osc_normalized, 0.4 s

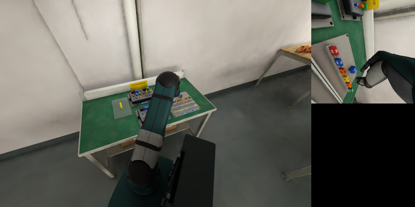R 73 -711 912, -48 -46 -74, 70 -72 -1, 10, tips 15 29 124, 15 64 125, 7 44 75. Base. Head -68 46. Camera -28 98 1618, 26 -64 -72, -93 -38 0

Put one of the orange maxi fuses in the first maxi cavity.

[-0.004, -0.005, -0.032, 0.000, 0.000, 0.000, 0.80, 0.000, 0.000, 0.000, 0.000, 0.000, 0.000, 0.000, 0.000, 0.000, 0.027, 0.000, -0.005, 0.000, 0.000]
